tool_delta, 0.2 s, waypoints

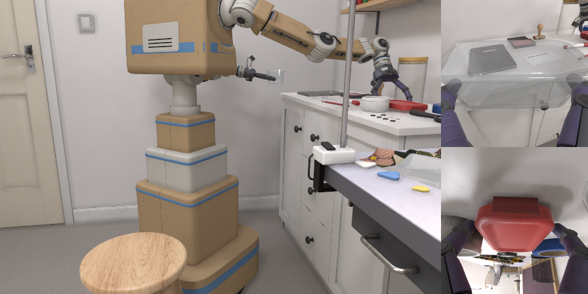R 627 157 1252, 8 82 -57, 99 0 13, 105, tips 0 -61 146, 0 60 147. L 260 90 1724, 97 21 -15, -15 0 -99, 126, tips 0 79 143, 0 -82 142. Camera 979, 0 24 97, 100 2 0

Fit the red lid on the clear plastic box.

R501501501500500500501t500500500i500501500 L500500500t500475508i500535509
